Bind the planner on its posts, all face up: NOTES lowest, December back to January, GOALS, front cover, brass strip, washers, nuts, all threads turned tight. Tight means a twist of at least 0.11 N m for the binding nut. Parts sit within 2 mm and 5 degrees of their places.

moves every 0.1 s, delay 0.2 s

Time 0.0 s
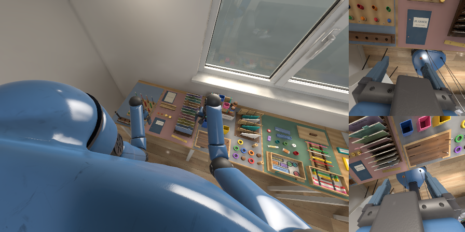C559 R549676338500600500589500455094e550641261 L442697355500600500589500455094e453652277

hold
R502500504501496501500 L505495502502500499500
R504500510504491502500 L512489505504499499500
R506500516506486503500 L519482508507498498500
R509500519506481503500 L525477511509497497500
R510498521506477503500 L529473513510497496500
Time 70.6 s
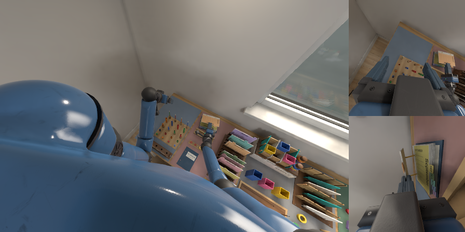C559 R574716355535524590492597477002e552649244 L485655371525582551594491467094e457652277

R500511500
hold
hold
hold
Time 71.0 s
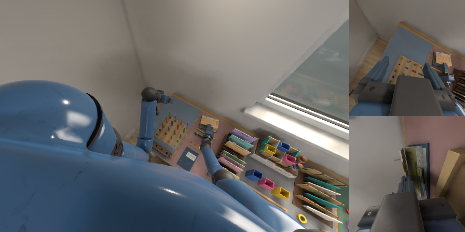C559 R574722355535526590491597476021e552646250 L485656371525582551594491467094e457652276

hold
R500500499
R499499496
R497497491
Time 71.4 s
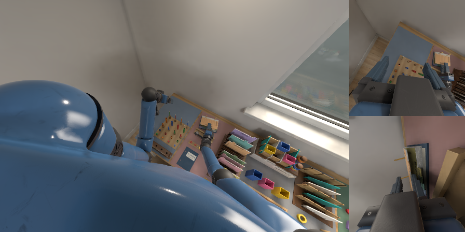C559 R574722355535526590491597475028e552646250 L485655371525582551594491467094e457652277

R494495484
R492492478500499499486
R492487478497493493500
R492482480493485485500
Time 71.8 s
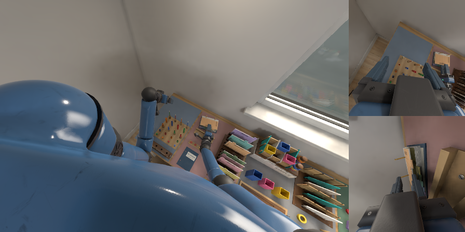C559 R572721350535527590491596475028e551650237 L485656371525582551594491467094e457652276

R494477481490479479500
R495473481489475475500
R496471480487473472500
R498470477486472470500
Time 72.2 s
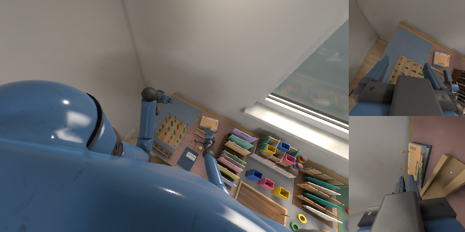C559 R569713341519532593521591465014e551653216 L485655371526582551594491467094e457652277

R501470475485470470500
R505471472485470470500
R511474469484470471500
R515478465483469472500
